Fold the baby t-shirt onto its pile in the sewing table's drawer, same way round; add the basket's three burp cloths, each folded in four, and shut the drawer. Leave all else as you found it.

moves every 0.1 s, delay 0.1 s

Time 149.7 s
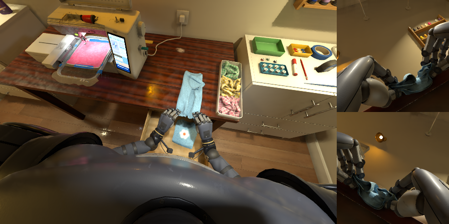C565 R540647314473531591491405530002t515539626i521556627m503555627r488549622l472549609e591618204 L517646318557531576481595475001t516463625i522447627m508447627r488455621l472451610e418622248

L500500500
R500501500
L500500500
R500500500 L500499499
hold
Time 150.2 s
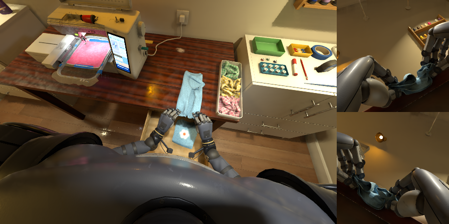C565 R540646314473531591491405530002t515539625i521556627m501555627r488548622l472549609e591618203 L517646318557531576481595475001t516463625i522447627m508447627r488456620l472451610e418622248

R499500499
L500499500
R500500500
hold
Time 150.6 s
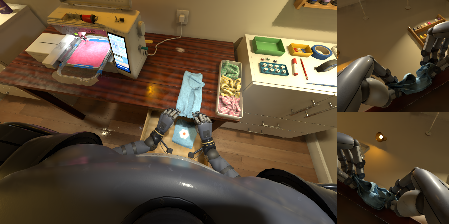C565 R540646314473531591491405530002t515539625i521557627m501555627r488547622l472549609e591618203 L517646318557531576481595475001t516463625i522447627m508447627r489456620l472451610e417622248

hold
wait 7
Le497499509
Le493498520
L500500500e493496525
